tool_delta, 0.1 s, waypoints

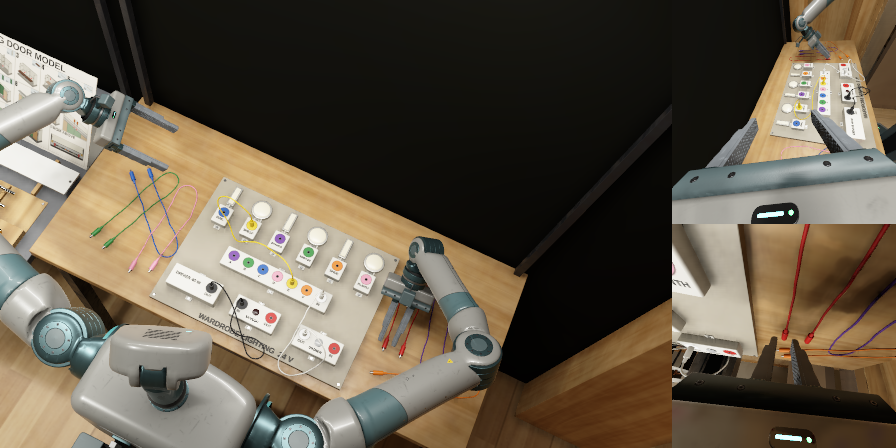R 319 1719 482, -26 71 -66, 93 1 -37, 26. L -257 1474 873, 80 59 -10, -12 0 -99, 99. Base. Camera 1751, 10 90 42, 99 -11 0

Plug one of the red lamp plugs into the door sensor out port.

R513500513500501501474 L500500500499500500501 B500499500
